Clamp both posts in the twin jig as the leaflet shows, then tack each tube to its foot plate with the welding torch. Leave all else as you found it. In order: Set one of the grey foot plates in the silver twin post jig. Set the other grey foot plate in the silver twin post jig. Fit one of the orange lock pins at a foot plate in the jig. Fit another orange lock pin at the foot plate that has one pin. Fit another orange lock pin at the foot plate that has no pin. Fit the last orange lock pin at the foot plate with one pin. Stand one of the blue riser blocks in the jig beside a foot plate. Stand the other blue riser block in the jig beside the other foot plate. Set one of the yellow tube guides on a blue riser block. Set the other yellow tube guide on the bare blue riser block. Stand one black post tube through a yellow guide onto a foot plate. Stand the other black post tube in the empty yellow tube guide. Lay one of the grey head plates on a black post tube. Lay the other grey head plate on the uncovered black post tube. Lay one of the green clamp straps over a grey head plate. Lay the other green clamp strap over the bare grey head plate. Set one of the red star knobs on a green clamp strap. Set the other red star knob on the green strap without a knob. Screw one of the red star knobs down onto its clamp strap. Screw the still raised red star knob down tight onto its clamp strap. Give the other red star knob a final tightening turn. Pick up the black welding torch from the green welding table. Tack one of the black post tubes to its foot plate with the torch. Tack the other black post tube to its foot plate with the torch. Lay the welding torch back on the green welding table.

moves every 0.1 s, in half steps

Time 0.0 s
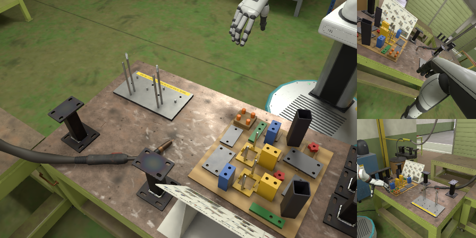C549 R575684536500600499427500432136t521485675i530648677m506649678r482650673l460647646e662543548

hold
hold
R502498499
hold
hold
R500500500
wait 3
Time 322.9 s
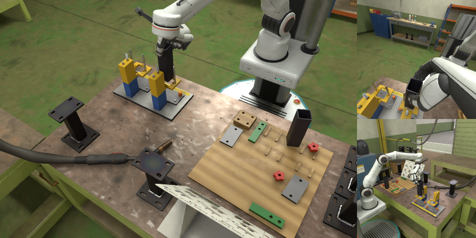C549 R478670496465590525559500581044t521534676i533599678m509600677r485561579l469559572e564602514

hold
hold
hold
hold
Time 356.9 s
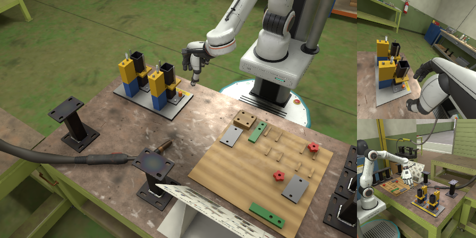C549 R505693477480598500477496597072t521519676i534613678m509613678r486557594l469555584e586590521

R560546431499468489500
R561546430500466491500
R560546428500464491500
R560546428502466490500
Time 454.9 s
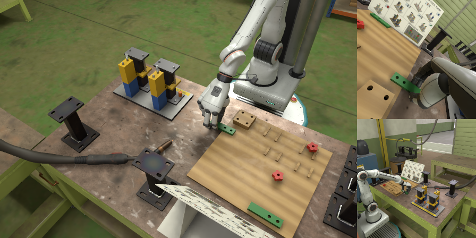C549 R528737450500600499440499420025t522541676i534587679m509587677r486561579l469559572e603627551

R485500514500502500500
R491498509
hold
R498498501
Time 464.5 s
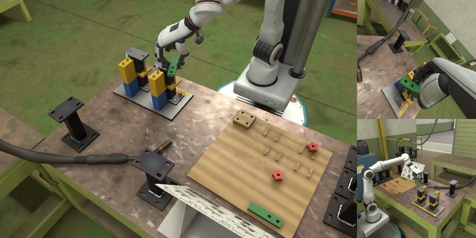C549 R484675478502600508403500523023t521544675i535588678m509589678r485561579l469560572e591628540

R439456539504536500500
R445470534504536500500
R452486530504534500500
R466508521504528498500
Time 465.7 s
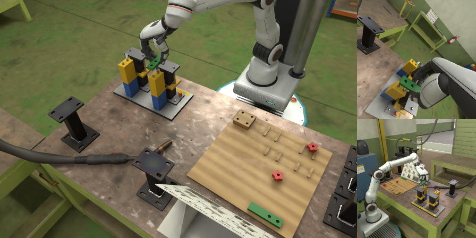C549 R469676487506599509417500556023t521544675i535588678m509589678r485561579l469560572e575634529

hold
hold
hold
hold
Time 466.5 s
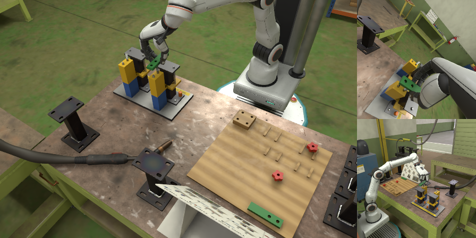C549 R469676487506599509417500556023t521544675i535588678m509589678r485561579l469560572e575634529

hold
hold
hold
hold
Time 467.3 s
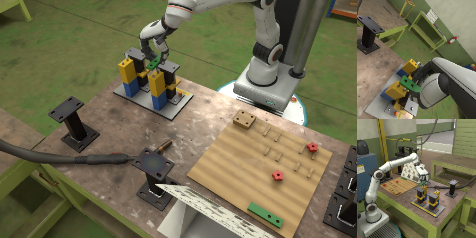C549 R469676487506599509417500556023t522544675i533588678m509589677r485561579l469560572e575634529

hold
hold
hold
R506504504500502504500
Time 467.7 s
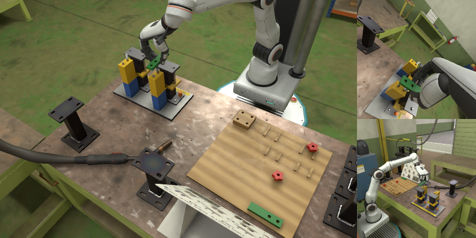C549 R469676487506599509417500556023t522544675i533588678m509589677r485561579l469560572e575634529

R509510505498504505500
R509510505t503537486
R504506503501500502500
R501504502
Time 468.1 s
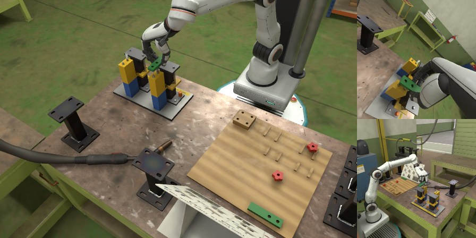C549 R470678488504600508418498558023t522544676i533588678m509589677r485561579l469560572e577633530

R501506502
R501506502
R503506501
R503502501
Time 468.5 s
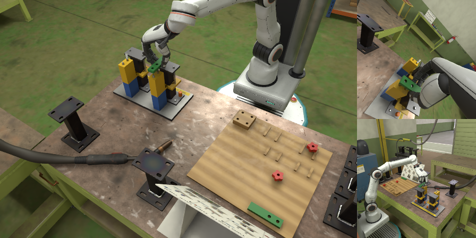C549 R470681488503600509418498558023t522544676i533588678m509589677r485561579l469560572e578633530

hold
hold
hold
hold
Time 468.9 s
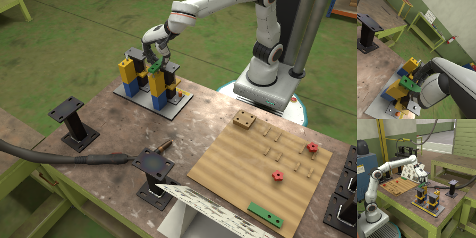C549 R470681488503600509418497558023t522544676i533588678m509589677r485561579l469560572e578632530

R504496503
hold
hold
R503506501
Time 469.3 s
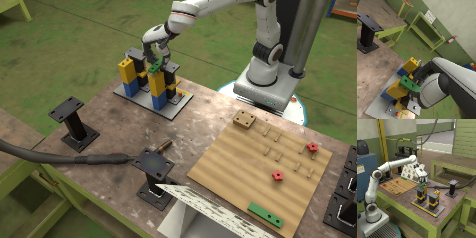C549 R470681488503600509418497558023t522544676i533589678m509589677r485561579l469560572e578632530

R504516503
R504522503
R504520503
R504516503
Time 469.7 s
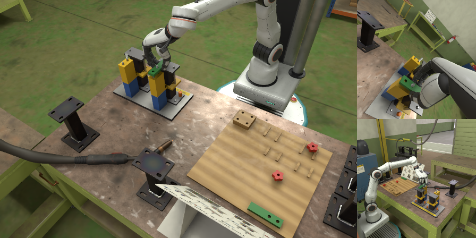C549 R470685488503600509418497558023t522544676i533589678m509589677r485561579l469560572e578632531

R503512501
R503512501
R504512503
hold
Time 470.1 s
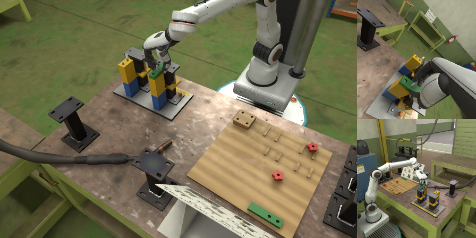C549 R470688488503600509418497558023t522544676i533588678m509589677r485561579l469560572e578632531

hold
R504500503t501531489i498484495m499485494
Rt500514496i499493498m500493497
Rt500499500i500501500m500501500
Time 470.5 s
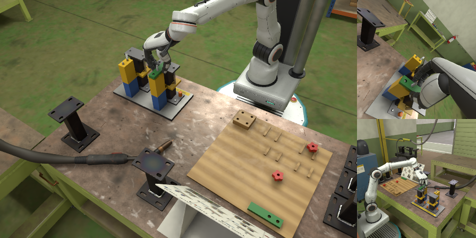C549 R470688488503600509418497558024t522544676i534589678m509589677r485561579l469560572e579632531

Rt500499500
Rt499499500i500501500m500502500
R503500501t499499500i500502500m500502500
Rt500496500i500504500m500505501r500500501l500500501
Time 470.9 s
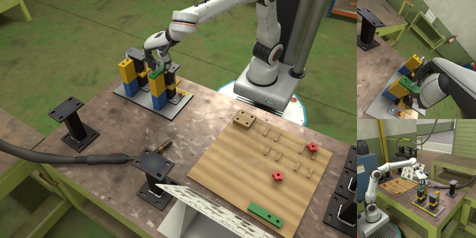C549 R471688488503600509418497558029t522541676i534591678m509591677r485561579l469560572e579632531

Rt499493500i500508500m500509501r500499502l500500504
Ri500506500m500510501r500497509l501497507
Ri500503500m500509501r500498506l502495506
Rt500500501m500506501r501496506l501497506
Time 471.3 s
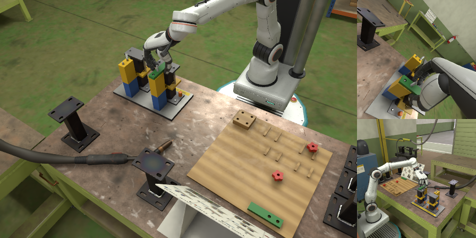C549 R471688488503600509418497558043t521534676i534598678m509599677r486558586l469557579e579632531

Rr501498505l501498504
Rm501503501l501500503
Rl501500502
Rm501502501r499501502l500501502
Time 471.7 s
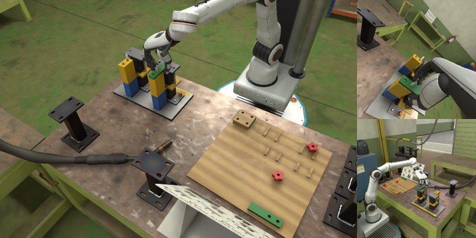C549 R471688488503600509418497558043t521535677i534598678m509601677r487556591l470555583e579632531

hold
Rm500501502r500501502l500500501
hold
Rm500500501
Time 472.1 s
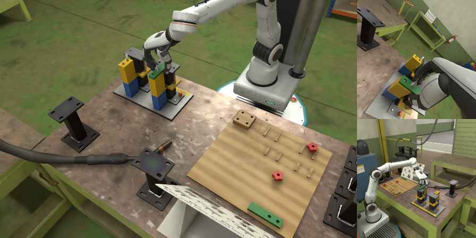C549 R471688488503600509418497558043t521535677i534598678m509600678r486557593l470555585e579632531

hold
hold
Rm500500501
hold
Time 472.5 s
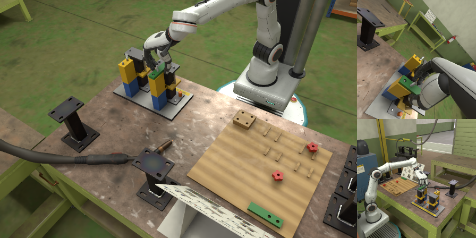C549 R471688488503599510418497558043t521535677i534598678m509600678r486557594l470555585e579632531

hold
Rm500499500
hold
hold
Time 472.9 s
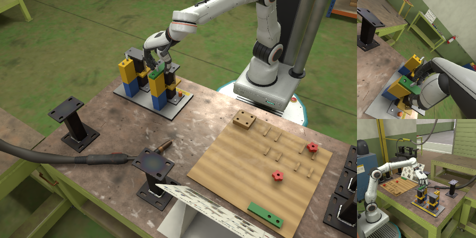C549 R470688488503599510418497558042t521535677i534598678m509600678r486557594l470555585e579632531

hold
hold
hold
hold
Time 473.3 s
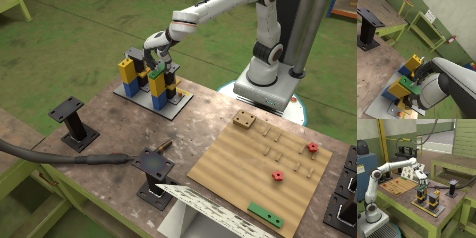C549 R470688488503599510418497558042t521535677i534598678m509599678r486557594l470555585e579632531

hold
Rm499499500
Rm499498499
hold
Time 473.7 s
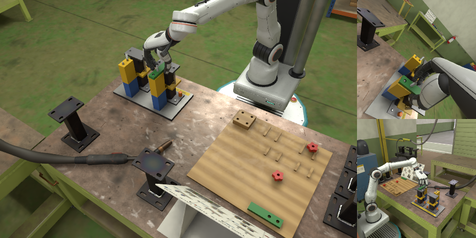C549 R470688488503599510418497558042t521535677i534598678m508599678r486557594l470555585e579632531

hold
hold
Rm501500500
hold
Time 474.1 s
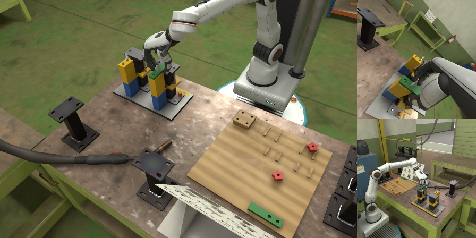C549 R471688488503600509418497558042t521535677i534598678m508598677r486557594l470555585e579632531

hold
Rm500500501
R501498502i500499500
R501482502
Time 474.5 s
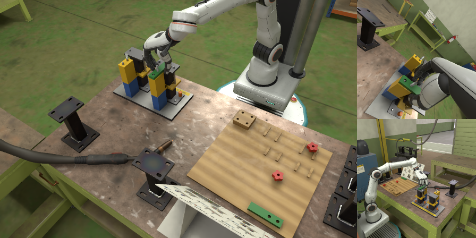C549 R471688488503600509418497558041t521535677i534598678m509598678r486557594l470555585e579632531

R502460499
R504440489498496501500
R510436475496490502500
R526448449496480500500
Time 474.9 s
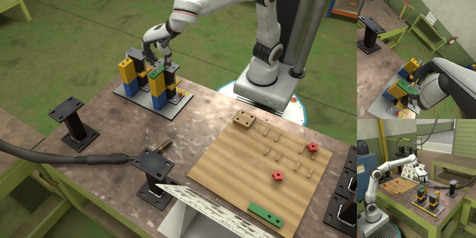C549 R472678485502600508416498555041t521535677i534597678m509598678r486557594l470555585e579632530

R541468424496472500500
R552492410496466500500
R556510410496466500500
R558522409495466498500
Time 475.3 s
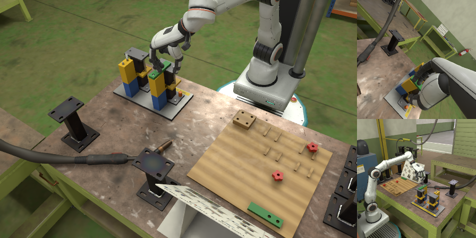C549 R482675467501600506406499534041t521535677i534597678m509598678r486557594l470555585e583631530

R559526411495468498500
R560528413493468499500
R561530412492466502500
R560532413492466502500
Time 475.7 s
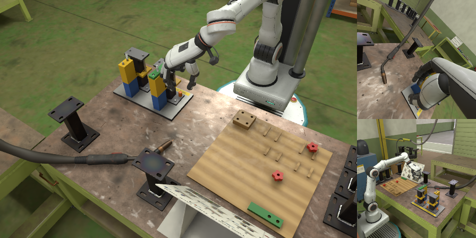C549 R495681448500600504400499509041t521535677i534597678m509598678r486557594l470555585e588630530

R559532415493466499500
R559534415494464496500
R559534415496462495500
R556536415497462495500
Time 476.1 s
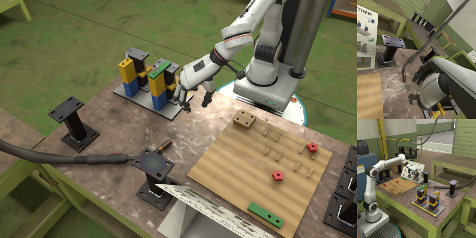C549 R508688429500600502402501483041t521535677i534597678m509598678r486557594l470555585e589631528

R556536415497464495500
R555538413496468495500
R555536413496470495500
R558538414496472495500
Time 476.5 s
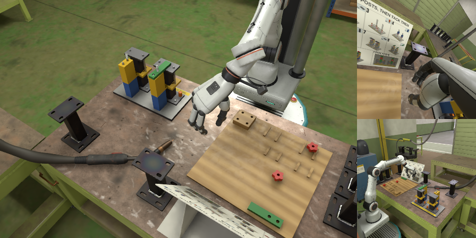C549 R520696410503600503409504459041t521535677i534597678m509598678r486557594l470555585e588633521

R558536414495476498500
R556536415495478498500
R556538415495478498500
R558538414496480500500
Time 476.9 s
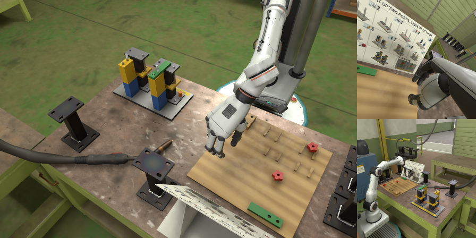C549 R533704391504600502418504443041t521535677i534597678m509598678r486557594l470555585e588637510

R556536415496482500500
R556536415496482500500
R555538413496482500500
R558538414496482502500
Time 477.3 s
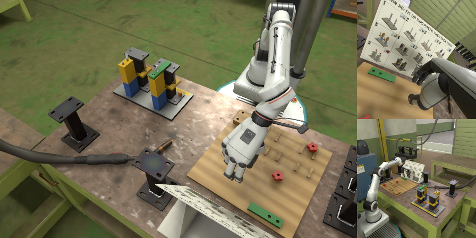C549 R546712373503600502426503432041t521535677i534597678m509598678r486557594l470555585e589645498

R556538415495484503500
R553538418495484503500
R549536423496486502500
R540534436496488500500
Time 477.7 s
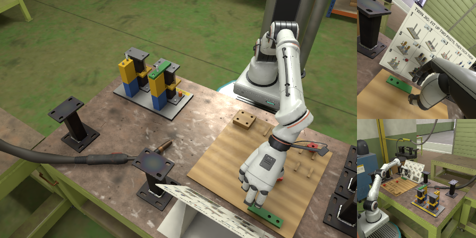C549 R558720355500600502435501424041t521535677i534597678m509598678r486557594l470555585e591656484

R530530452496492500500
R516526474496496500500
R507524492
R500514500
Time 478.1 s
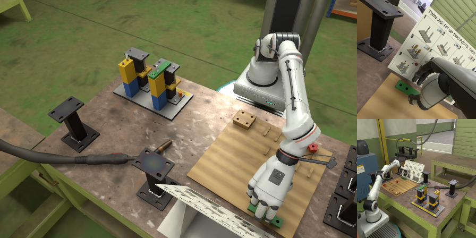C549 R563726348500600500438500421041t521535677i534597678m509598678r486557594l470555585e592662479

hold
hold
hold
hold
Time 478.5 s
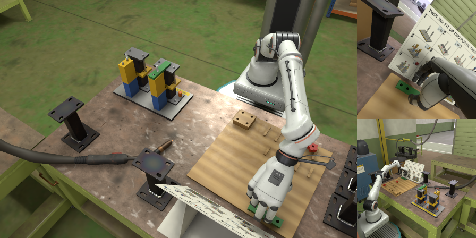C549 R563727347500600500438500421041t521535677i534597678m509598678r486557594l470555585e592662479

hold
R497498504
hold
R496496502
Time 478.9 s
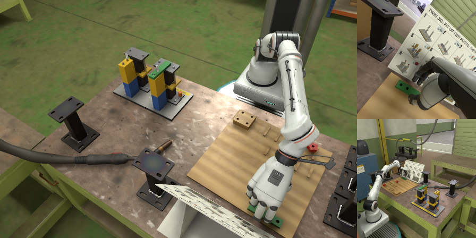C549 R562727348500600500438500421041t521535677i534597678m509598678r486557594l470555585e592661480

hold
hold
hold
hold
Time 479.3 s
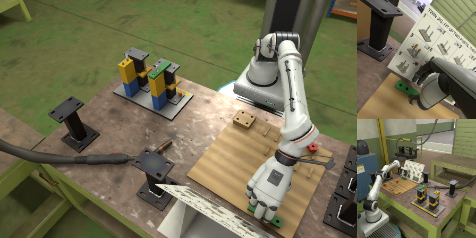C549 R562727347500600500438500421041t521535677i534597678m509598678r486557594l470555585e592662479

hold
hold
hold
hold
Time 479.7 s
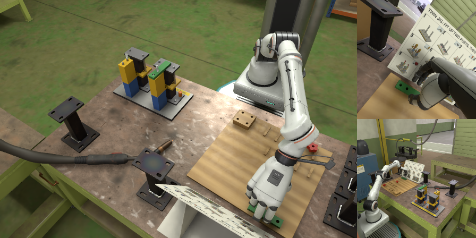C549 R562727347500600500438500421041t521535677i534597678m509598678r486557594l470555585e592662479

hold
hold
hold
hold
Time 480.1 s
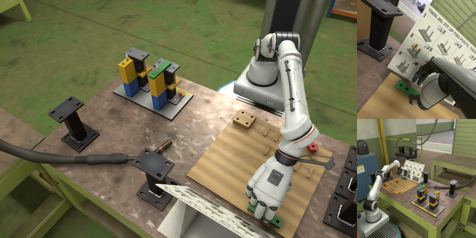C549 R562727347500600500438500421041t521535677i534597678m509598678r486557594l470555585e592662479

hold
hold
hold
hold
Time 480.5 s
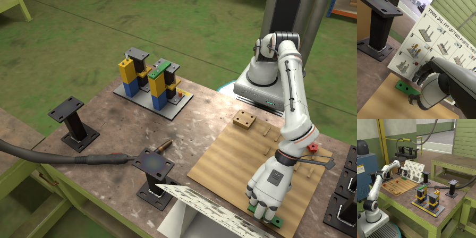C549 R562727347500600500438500421041t521535677i534597678m509598678r486557594l470555585e592662479

hold
hold
hold
hold
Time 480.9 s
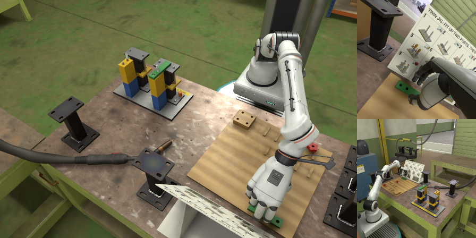C549 R562727347500600500438500421041t521535677i534597678m509598678r486557594l470555585e592662479

hold
hold
hold
hold
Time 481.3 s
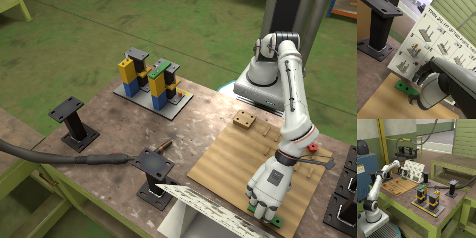C549 R562727347500600500438500421041t521535677i534597678m509598678r486557594l470555585e592662479

hold
hold
hold
hold
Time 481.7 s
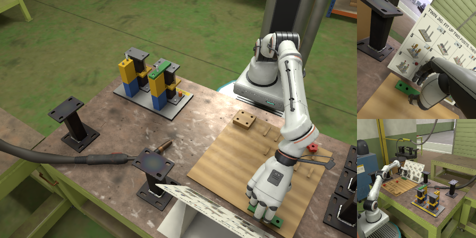C549 R562727347500600500438500421041t521535677i534597678m509598678r486557594l470555585e592662479

hold
hold
hold
hold
